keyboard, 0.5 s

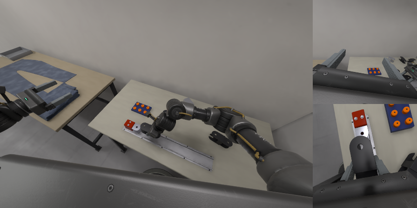R -40 628 278, -41 89 19, 41 0 91, 52. L -434 331 344, 56 8 83, 82 11 -56, 110. Base. Camera 745, 0 79 62, 100 0 0

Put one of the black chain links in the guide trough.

R> a7 f52 w1 e1 x13
